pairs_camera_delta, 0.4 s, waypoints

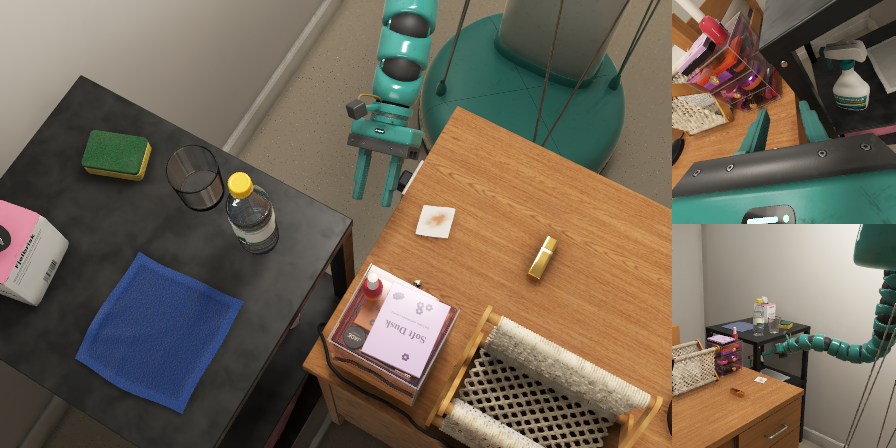R 60 -46 1360, -21 97 13, -84 -25 48, 42. Camera 1367, -4 -35 -94

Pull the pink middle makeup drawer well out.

position x=+85 y=+117 z=-44 rotation rx=+24.9 ry=-7.7 rz=+4.1
